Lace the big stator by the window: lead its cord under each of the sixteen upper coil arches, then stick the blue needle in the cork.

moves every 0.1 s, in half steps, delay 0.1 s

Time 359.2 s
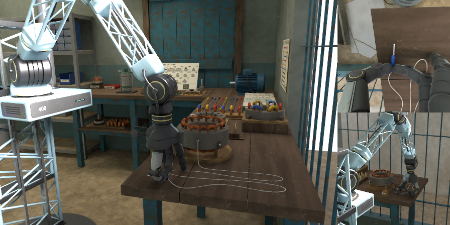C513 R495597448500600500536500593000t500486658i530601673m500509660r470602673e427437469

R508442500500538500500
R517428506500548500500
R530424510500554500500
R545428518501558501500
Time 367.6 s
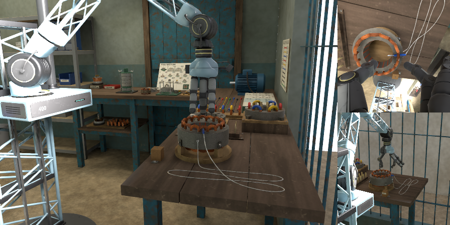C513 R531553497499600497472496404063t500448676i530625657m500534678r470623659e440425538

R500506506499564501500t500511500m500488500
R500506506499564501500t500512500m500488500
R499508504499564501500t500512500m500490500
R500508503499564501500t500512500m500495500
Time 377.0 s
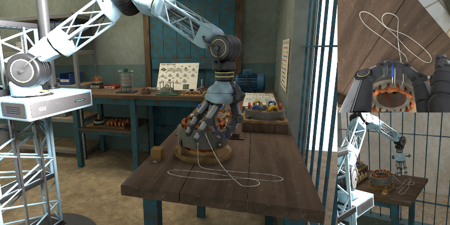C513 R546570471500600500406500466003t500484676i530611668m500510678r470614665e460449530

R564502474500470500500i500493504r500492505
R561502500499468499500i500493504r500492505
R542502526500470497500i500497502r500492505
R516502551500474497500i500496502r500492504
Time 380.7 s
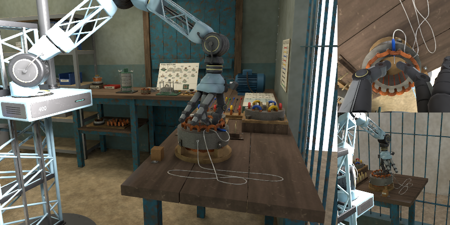C513 R540567503495600496424493436012t500481676i530625657m500517678r470625657e453439548

Ri500502498
hold
Ri500504496
hold
R499510496500496500500
R497520494500490500500i500503498m500499500
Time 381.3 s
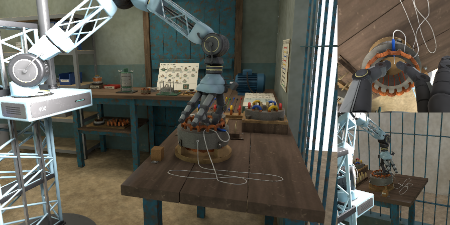C513 R540567503495600496424493436012t500481676i530622659m500517678r470624657e453440548

R497522494500490500500t500504500m500496500
R499516496m500495500
R499508496t500504500m500495500
Rt500504500m500495500
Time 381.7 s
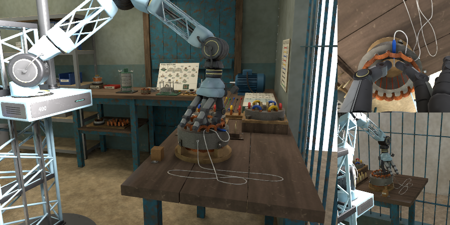C513 R539571502495600495427493432006t500484676i530624657m500513678r470624657e454441547

Rt500504500m500495500
R499502499t500504500m500495500
R496502504500502500500t500501500m500498499
R488498514500504500500t500503499i500497502m500494497r500498502
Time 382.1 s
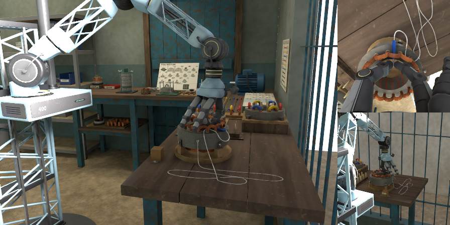C513 R539571502495600495427493432000t500487676i530625657m500510679r470624657e454441547

R481496524500506500500t500506497i500493506m500489495r500493506
R476498529500508500500t500507496i500493506m500488494
R476500529500502500500t500508497i500492506m500488495r500492506
R480500525500494500500i500492506r500492506
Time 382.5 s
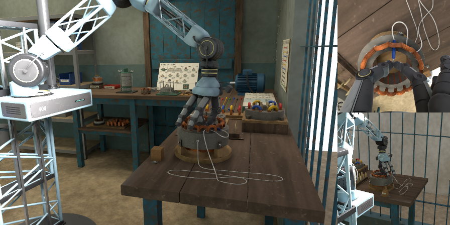C513 R535570508495600495424493435000t500487675i530618662m500508678r470619662e451438550

R486500517501482501500i500492506r500492506
R493502507501470501500i500492505r500492505
R497502500501464501500i500492505r500492505
R499502499500464500500t500507497i500492505r500492505
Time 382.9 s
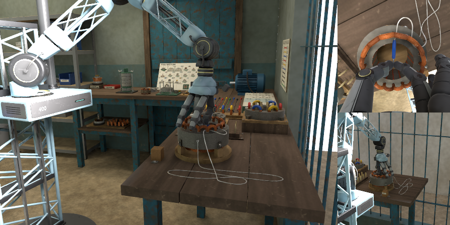C513 R533570511495600495436493424000t500487676i530609669m500509678r470609669e448435551

R499502499500470500500i500492505r500492505
R500502497500478500500i500492504r500492505
R500502497500488500500
Ri500495502r500497501
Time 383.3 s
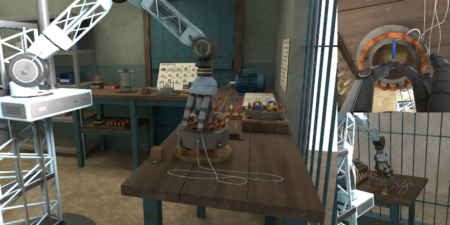C513 R533570511496600494452493412000t500487676i530599674m500509678r470600674e447434549

Ri500496502
hold
Rr500497501
R507500493501500501500
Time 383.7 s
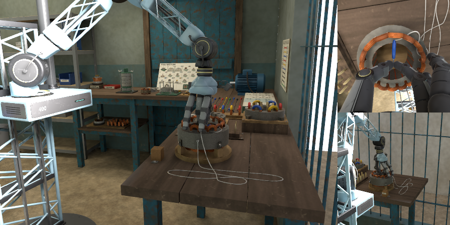C513 R533570511496600494453493412000t500487676i530595676m500509678r470598675e447433549

R519498488504502504500
R533498479508504511500
R540498475511502517500
R543496475512500519500
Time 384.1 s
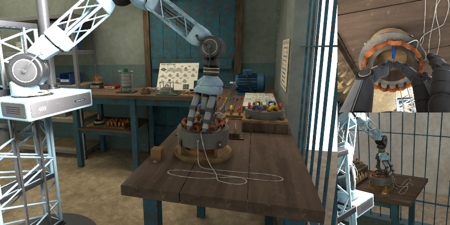C513 R539569508489599499452493413000t500487676i530594676m500509678r470595676e454440544

R536496479511500517500
R524498482508500514500
R514502489506500509500m500490496
R506502494t500503499m500495498
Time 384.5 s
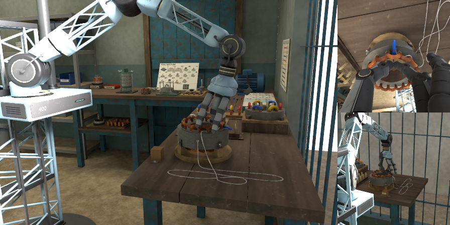C513 R544568505479598504453493412000t500487676i530594677m500509678r470595676e460449538

R503500497t500499500m500500499
R500502497500500500500m500501500
R500502497t500499500
R499492499500498497500t500499500m500501500
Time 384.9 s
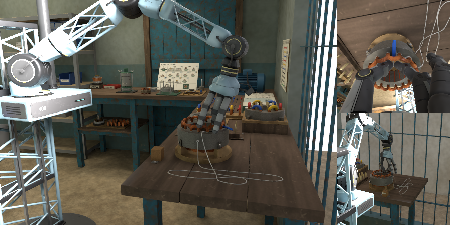C513 R545568504478597505453494412001t500486676i530594677m500510678r470595676e462451537

R496476501496496493500m500500499
R504466496496496487500t500496500i500502499m500504500r500502499
R521464488496498484500t500493500i500516492m500508500r500515492
R539480474499500482500t500493500i500517491m500509501r500520489
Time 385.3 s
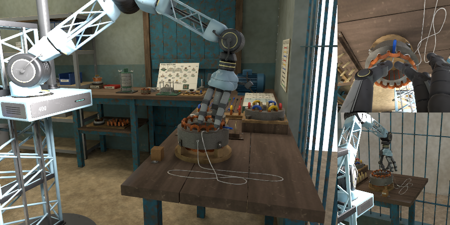C513 R547562503486599502454495411007t500483676i530598675m500514678r470598675e458445538

R549496470502502479500i500516490m500506500r500522486
R543516472500502480500i500513491r500515489
R531534478497500486500i500513490r500510492
R519536490497500491500i500511491r500506495
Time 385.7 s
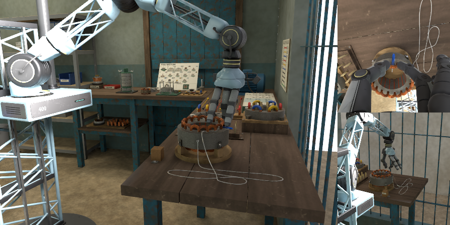C513 R555563498498600502453500412017t500478676i530616664m500519678r470619662e458445535

R507526496r500504497
R497512497i500505496
R497506497r500501499
hold
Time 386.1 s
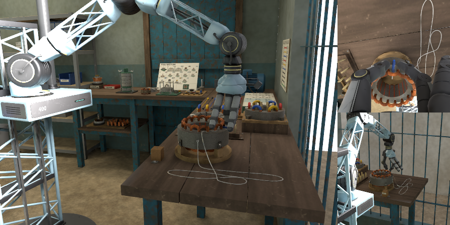C513 R557567498500600501453501412018t500478676i530623658m500519678r470624657e459447535

Ri500501499
hold
R497510497499502499500
R496522499499506499500t500501500
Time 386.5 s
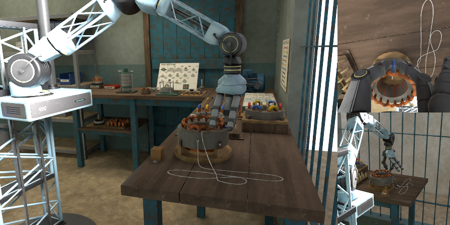C513 R557567498500600501453501412018t500478676i530625657m500519678r470624657e459447535

R497524500t500505500m500496500
R499518499m500495500
Rt500506500
Rt500506500m500495500
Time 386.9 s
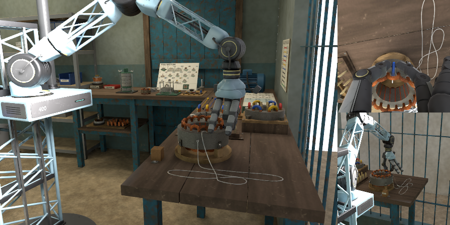C513 R557571498501600500451500413011t500482676i530625657m500516678r470624657e460449535

Rt500505500m500495500
Rt500501500m500499500
R506500494t500504498i500498502m500494497r500499501
R517498489t500507496i500494505m500488494r500493506
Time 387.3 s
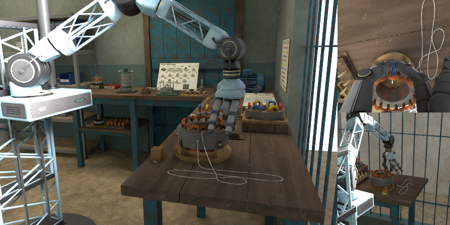C513 R557571498501600500451500413006t500485676i530624657m500514678r470624657e460449535

R530498482500498500500t500510495i500493506m500485493
R541500477500496500500t500510496i500493506m500485494r500492506
R553500477500492500500i500492506r500492506
R563500481500486500500i500492506r500492506
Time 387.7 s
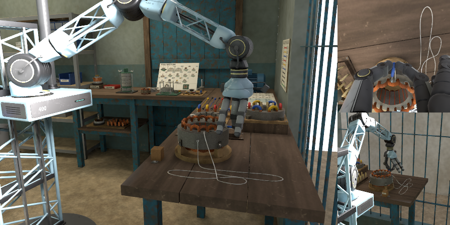C513 R566570494500600500454500411003t500486676i530617664m500513677r470615664e465457531

R569502497500478500500i500492506r500492505
R572504514500472500500i500492505r500492505
R557504533501470499500r500492505
R533502546500468497500i500497502r500492505
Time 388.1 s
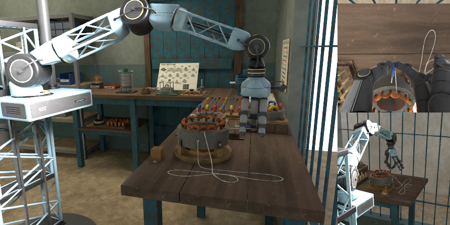C513 R579570495500600500469499405003t500486676i530608670m500513677r470607670e471468527

R498500549500470497500i500496502r500492505
R467500546500476500500e485464556
R451500530500484500500
R453500518500490500500i500497502r500499500
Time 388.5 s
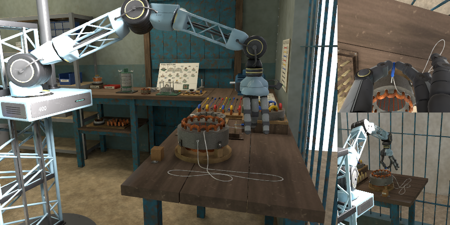C513 R577570505500600500488500401003t500486676i530602673m500513678r470599675e470467531

R470502507i500496502r500501499
R489502500
Ri500499500r500498500
Ri500499500r500497501
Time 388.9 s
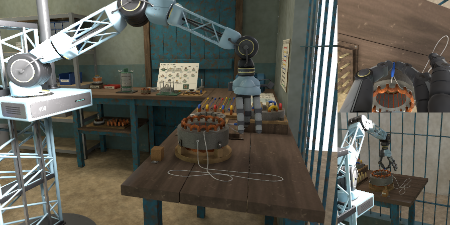C513 R572570507500600499491499400003t500486676i530598675m500513678r470599675e467459535

Ri500498501r500497501
R497502497
Ri500497501r500498501
hold
R489500500500494494500
R473498501502486487500
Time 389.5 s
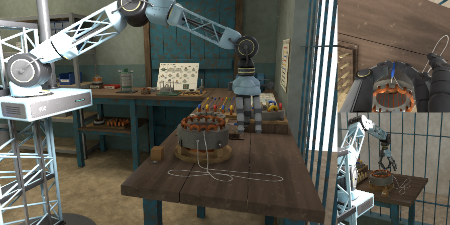C513 R572570507501600499491500400003t500486676i530595676m500513678r470595676e467459535

R456494504502486479500
R446494502500494475500
R445494503499500473500
R450494503500500475500
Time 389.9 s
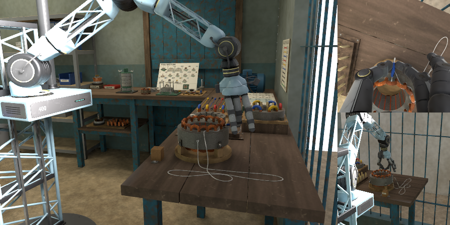C513 R563569508516599500499500400003t500486676i530595676m500513677r470594676e457444536

R463496502500500480500
R477500497500500489500t500509496m500488495
R490502498500500494500t500504498m500495498
R494502497t500500499m500501500
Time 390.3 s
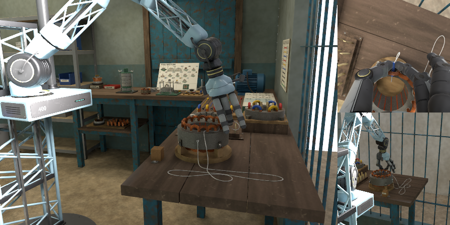C513 R557568509529596500499500400003t500485676i530595676m500512677r470594676e447432534

Rt500499500
Rm500501500
R503492497500506506500t500499500
R504474496501516513500t500498500m500502500
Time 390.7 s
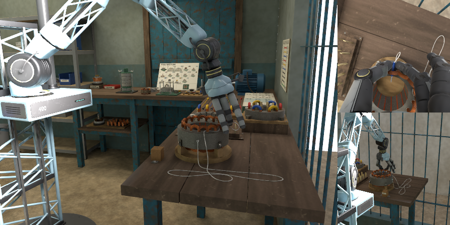C513 R556568509529596500498500400007t500484676i530595676m500514678r470594676e447432534

R496464499500514520500t500496500i500502499m500503500r500502499
R479464501498508524500t500499500i500515492m500501500r500515492
R460478502494502525500t500498500i500520489m500501500r500520489
R446494505491502525500i500520488r500522486
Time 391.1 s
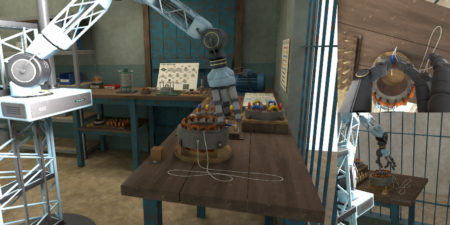C513 R554561509515599497490499401011t500482676i530602673m500516678r470602673e448433540

R448518506493500524500i500516489r500516489
R460536502498500518500i500510491r500511491
R477540497500500511500i500507494r500507494
R489528497
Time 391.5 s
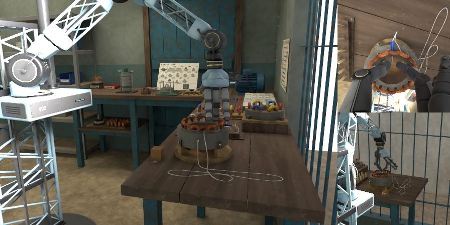C513 R544565510501600493490494401012t500481676i530621660m500516678r470622660e449434545

R496514499i500503498r500503497
R499506499
Rr500503497
Rr500503497
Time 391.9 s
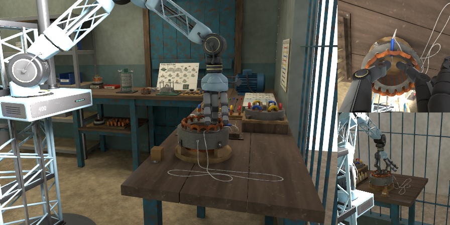C513 R543567510499600493491493401012t500481676i530625657m500516678r470620661e450436545

hold
R500510500500498500500r500503497
R503520503500496500500t500501500r500506494
R503522503500496500500t500504500m500496500
R500516500t500505500r500507494
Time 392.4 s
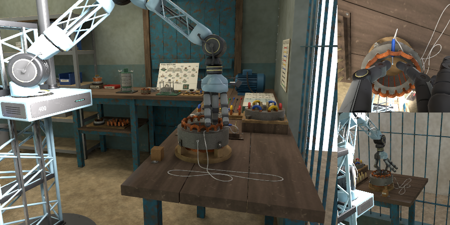C513 R544569511499600493492493401012t500481676i530624657m500516678r470618663e451437545

R499510499t500505500m500496500
Rt500505500m500495500
Rt500505500
Rt500505500m500495500
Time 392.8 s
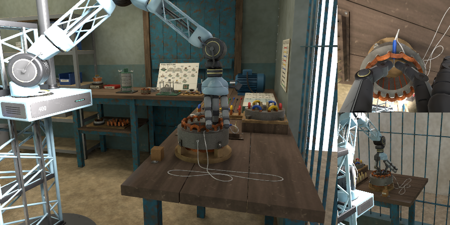C513 R544571511500600493493493401002t500486676i530624657m500512678r470624658e452438545

R490500498t500502499m500497499
R479498498t500504498i500498502m500492496r500498502
R469496497500502500500t500506496i500493505m500488494r500493506
R460496497i500490508r500490508
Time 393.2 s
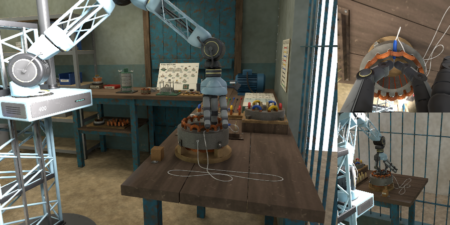C513 R542571511500600493493493401000t500488676i530624658m500511678r470624657e451436545

R462498498500498500500t500508497m500488495r500491507
R466500499501492501500i500492506r500492506
R477502500501482501500i500492505r500492505
R487502498500470500500i500492505r500492505
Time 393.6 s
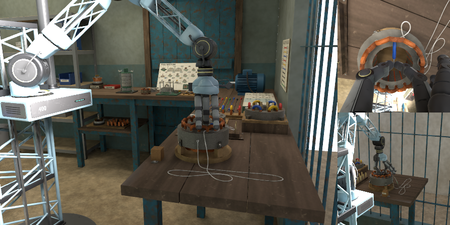C513 R534570511500600493496493400000t500488676i530613667m500510678r470613666e445431545

R496502499500464500500i500492505r500492505
R499500496500464500500i500492505r500492505
R500504497501470501500i500492505r500492505
R499502499500478500500
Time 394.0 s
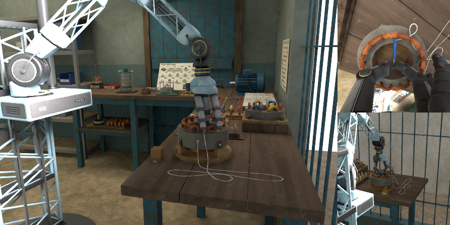C513 R533570511501600493519493402000t500488676i530604672m500510678r470605672e444429542

R499502499500488500500
hold
hold
hold
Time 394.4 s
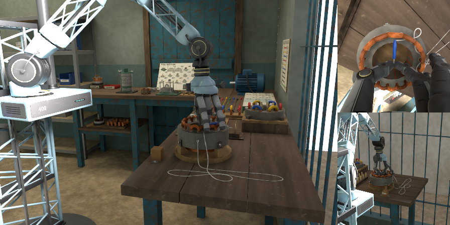C513 R533570511502600493529493405000t500488676i530599675m500510678r470599675e444429540

R513500502500500503500
R527500507498500507500
R541500513496498515500
R546496513494498520500
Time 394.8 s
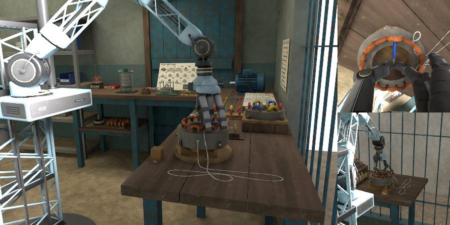C513 R535570512500600493529493405000t500488676i530599675m500510678r470599675e446431541

R545496512493500521500
R534496509493500518500
R522498509496500513500
R514500503498500507500t500506498m500491497
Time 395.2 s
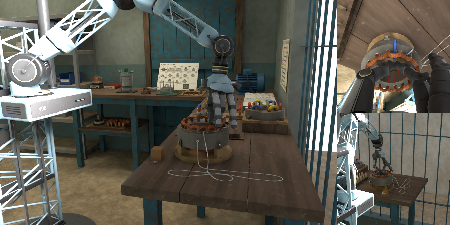C513 R544568515485598488531493405000t500488676i530599675m500510678r470599675e456443545

Rt500502499m500497499
R503502497t500499500m500501500
R500500500500500500500
R499498499t500499500
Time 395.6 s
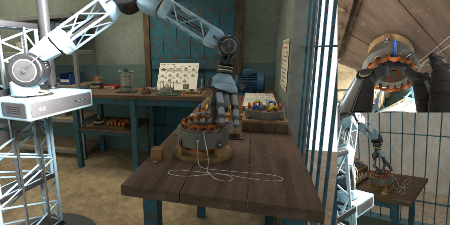C513 R546568515482598487531493405000t500488676i530599675m500511678r470599675e458446545

R497486497501500496500t500499500m500501500
R497472497504500490500m500500499
R508464500507500487500t500495500i500505497m500504500r500505497
R528468506509500486500t500492500i500514491m500508500r500514491
